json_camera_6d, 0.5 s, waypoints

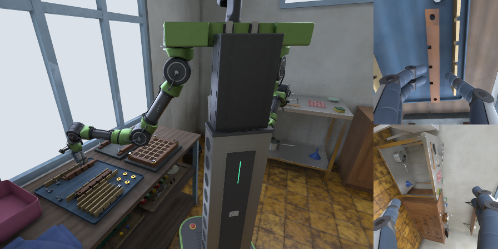R 729 -168 1402, 61 -5 79, 17 -97 -19, 126, tips 0 -75 146, 12 74 147, -12 74 147. L -632 223 1122, 1 92 40, -82 -22 53, 32, tips 0 25 145, 12 -24 146, -12 -24 146. Base. Camera 721, -1 -92 -40
{"right": {"position": [0.729, -0.168, 1.402], "rotation": [-0.778, -0.249, 0.577, 0.169, -0.967, -0.190], "gripper": 0.126, "thumb": [0.000, -0.075, 0.146], "index": [0.012, 0.074, 0.147], "middle": [-0.012, 0.074, 0.147]}, "left": {"position": [-0.632, 0.223, 1.122], "rotation": [-0.577, 0.334, -0.746, -0.817, -0.225, 0.531], "gripper": 0.032, "thumb": [0.000, 0.025, 0.145], "index": [0.012, -0.024, 0.146], "middle": [-0.012, -0.024, 0.146]}, "base": [0.000, 0.000, 0.000]}

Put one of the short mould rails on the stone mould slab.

{"right": {"position": [0.728, -0.169, 1.402], "rotation": [-0.778, -0.249, 0.577, 0.169, -0.967, -0.190], "gripper": 0.126, "thumb": [0.000, -0.075, 0.146], "index": [0.012, 0.074, 0.147], "middle": [-0.012, 0.074, 0.147]}, "left": {"position": [-0.632, 0.261, 1.132], "rotation": [-0.481, 0.350, -0.804, -0.877, -0.189, 0.442], "gripper": 0.032, "thumb": [0.000, 0.025, 0.145], "index": [0.012, -0.023, 0.146], "middle": [-0.012, -0.024, 0.146]}, "base": [0.000, 0.000, 0.000]}
